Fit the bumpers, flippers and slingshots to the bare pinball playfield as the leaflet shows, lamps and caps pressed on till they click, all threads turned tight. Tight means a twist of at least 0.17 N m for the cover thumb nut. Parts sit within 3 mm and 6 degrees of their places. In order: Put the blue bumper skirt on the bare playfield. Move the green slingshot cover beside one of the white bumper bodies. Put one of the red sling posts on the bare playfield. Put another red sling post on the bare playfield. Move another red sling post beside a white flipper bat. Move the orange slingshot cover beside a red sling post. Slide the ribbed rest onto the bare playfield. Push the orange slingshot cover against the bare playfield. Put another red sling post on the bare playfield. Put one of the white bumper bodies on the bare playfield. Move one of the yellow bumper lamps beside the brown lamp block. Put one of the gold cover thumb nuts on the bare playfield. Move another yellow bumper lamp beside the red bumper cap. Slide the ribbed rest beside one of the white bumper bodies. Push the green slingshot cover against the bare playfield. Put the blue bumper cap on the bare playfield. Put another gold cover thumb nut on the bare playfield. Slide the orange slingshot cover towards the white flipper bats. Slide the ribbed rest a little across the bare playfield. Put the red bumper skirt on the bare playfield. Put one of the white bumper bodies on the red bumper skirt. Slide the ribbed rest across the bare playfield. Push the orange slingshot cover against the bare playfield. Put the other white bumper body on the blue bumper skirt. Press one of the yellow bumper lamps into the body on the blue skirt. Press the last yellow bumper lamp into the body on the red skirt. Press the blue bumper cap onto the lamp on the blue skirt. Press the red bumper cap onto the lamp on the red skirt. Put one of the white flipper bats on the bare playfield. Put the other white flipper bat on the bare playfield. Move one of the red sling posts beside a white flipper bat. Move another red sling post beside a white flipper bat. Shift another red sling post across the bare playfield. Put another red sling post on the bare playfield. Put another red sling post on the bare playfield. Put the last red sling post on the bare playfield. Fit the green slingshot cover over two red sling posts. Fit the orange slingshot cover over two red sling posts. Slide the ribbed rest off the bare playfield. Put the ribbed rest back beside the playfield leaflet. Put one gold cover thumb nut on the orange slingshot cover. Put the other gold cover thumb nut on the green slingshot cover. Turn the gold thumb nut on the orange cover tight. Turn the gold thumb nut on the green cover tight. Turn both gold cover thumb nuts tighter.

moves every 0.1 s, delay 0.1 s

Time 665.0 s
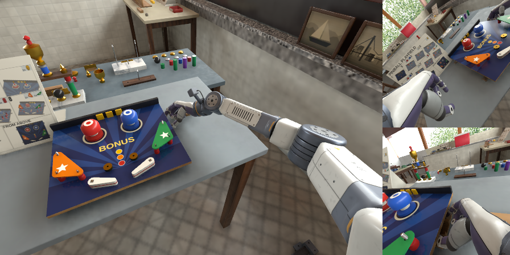C544 R477628391431565469459500591030t516515624i515578625m506543574r490541566l479540559e574587322 L374580288500600500510500401019t515476624i515430625m506456574r490460566l479461559e366576195 E487544

hold
Rt499504500i500495500
Rt499499500
Ri499495500
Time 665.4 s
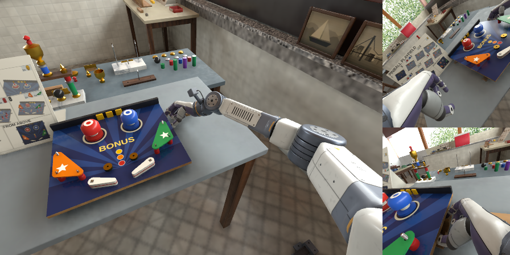C544 R477628391431565469459500591026t517517625i516574626m506543574r490541566l479540559e574587322 L374580288500600500510500401019t515476624i515430625m506456574r490460566l479461559e366576195 E487544

Ri499495500
Ri499495500
Rt499500500i500494500
Ri500493500
Ri500493500
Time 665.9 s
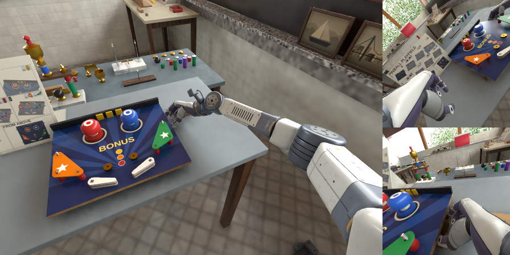C544 R477628391430565470459499591025t516516625i515569626m506543574r490541566l479540559e574587322 L374580288500600500510500401019t515476624i515430625m506456574r490460566l479461559e366576195 E487544

Rt499505500i500494499
Rt500514498i501486496m501500498r500500498l500500499
Rt501522495i503479492m501500497r500500497l500500497
Rt501525494i503477491m500500497
Rt501525494i504475491m500500497r500500497l501500498
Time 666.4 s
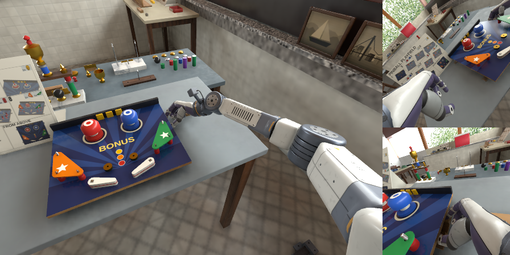C544 R477628391430565469459499591022t516518624i515567625m507543571r490541563l479540557e574587322 L374580288500600500510500401019t515476624i515430625m506456574r490460566l479461559e366576195 E487544

Rm500500497r500500497l501501498
Rm500500497l501501498
Rm500500497r500500497l500500498
R501502499i502476492m500500497l500500498
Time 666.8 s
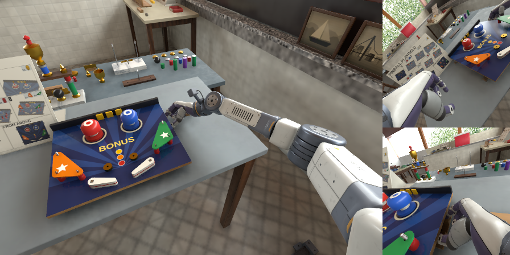C544 R477628391431565469459500591022t517518624i517567626m506544567r490540560l479540554e574587322 L374580288500600500510500401019t515476624i515430625m506456574r490460566l479461559e366576195 E487544

R506501501m500500497r500501497l500500498
R512501503
R519501505m500501498l500501498
R523501505r499501498e512497498
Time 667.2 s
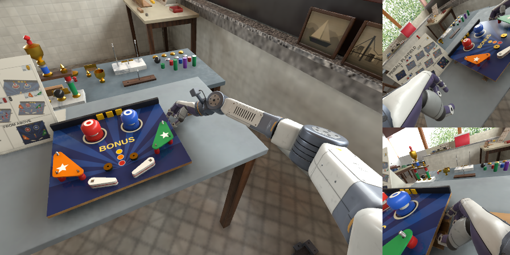C544 R482628392431565469459500591022t516518624i516567626m506544564r490541557l479541552e576588321 L374580288500600500510500401019t515476624i515430625m506456574r490460566l479461559e366576195 E487544

R528501504
R532501503
R534501501
R536501501
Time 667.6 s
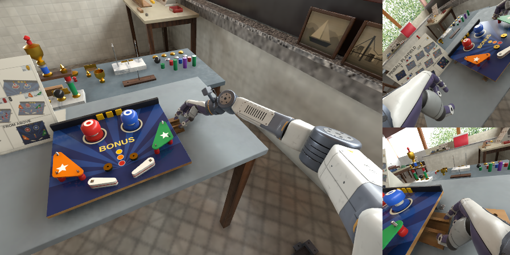C544 R494628392431565469459500591022t516518624i515567626m506545563r490542556l478541551e583587319 L374581288500600500510500401019t515476624i515430625m506456574r490460566l479461559e366576195 E487544

R537501503
R538501505
R539501510
R542501514
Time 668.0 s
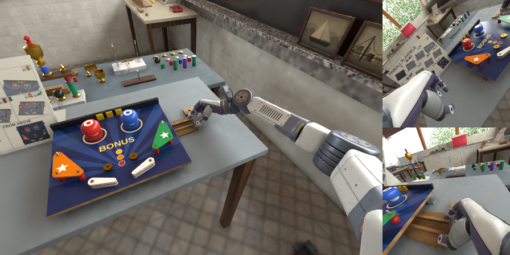C544 R506628394431565469459500591022t516518624i515567626m506545563r490542556l478541551e589588316 L374581288500600500510500401019t515476624i515430625m506456574r490460566l479461559e366576195 E487544

R544501518e504495501
R544501517
R541501512
R537502505
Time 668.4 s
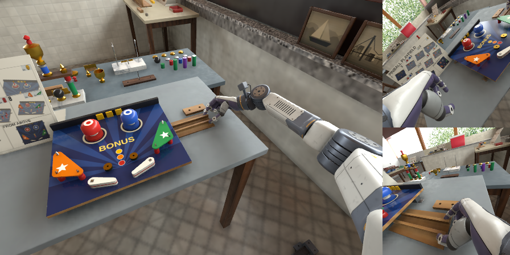C544 R525627400430565469459500591022t516518624i515567626m506545563r490542556l478541551e591586315 L374580288500600500510500401019t515476624i515430625m506456574r490460566l479461559e366575195 E487544

R530502500
R522502497
R513502498
hold
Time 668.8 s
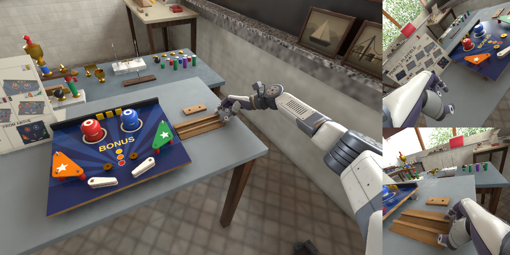C544 R532628399430565469459499591022t516518624i515567626m506545563r490542556l478541551e594586314 L374580288500600500510500401019t515476624i515430625m506456574r490460566l479461559e366575195 E487544

hold
R500502500500500499500
hold
hold
